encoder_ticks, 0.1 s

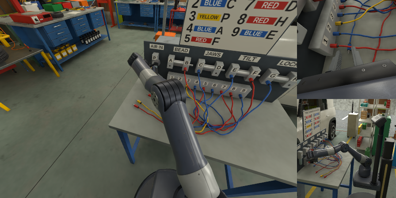R joints -41 59 32 -46 107 107, 589 252 88, 22 -72 -65, -96 -29 0, 30. Torso joints 325. Base. Camera 18 178 531, 66 20 -73, 29 -96 0
1585,2719,2417,1522,3261,3269,30,325,0,0,2048

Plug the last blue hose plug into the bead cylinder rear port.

1591,2762,2400,1527,3261,3302,30,325,0,0,2048
